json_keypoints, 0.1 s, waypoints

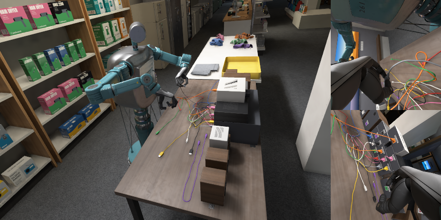R 428 -376 230, 12 -25 -96, 89 46 -1, 17, tips 17 24 107, 17 69 108, 7 44 74. L 425 -16 207, 47 -42 -78, 67 74 1, 1, tips 19 -35 107, 18 -58 108, 7 -45 63. Base. Camera 802 -1279 830, -34 78 -52, 94 33 -12
{"right": {"points": [413.6, -345.9, 345.6, 411.8, -384.6, 230.5, 444.8, -367.6, 230.3], "thumb": [16.9, 24.4, 106.7], "index": [16.9, 69.3, 108.1], "middle": [6.7, 44.0, 73.8]}, "left": {"points": [368.1, 34.2, 300.3, 431.5, -7.9, 207.0, 417.6, -23.4, 206.8], "thumb": [18.8, -35.3, 106.6], "index": [18.4, -57.6, 108.0], "middle": [6.5, -44.6, 63.3]}, "base": [0.0, 0.0, 0.000]}

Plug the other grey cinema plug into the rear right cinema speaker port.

{"right": {"points": [413.1, -345.5, 345.8, 412.2, -384.4, 230.8, 445.1, -367.1, 230.7], "thumb": [17.0, 23.9, 107.2], "index": [16.6, 69.7, 107.1], "middle": [6.7, 44.0, 73.9]}, "left": {"points": [374.6, -10.1, 320.3, 445.7, -37.2, 227.0, 435.9, -54.7, 226.8], "thumb": [21.4, -60.6, 87.2], "index": [24.5, -33.3, 88.6], "middle": [6.6, -44.8, 63.1]}, "base": [0.1, -0.1, 0.000]}
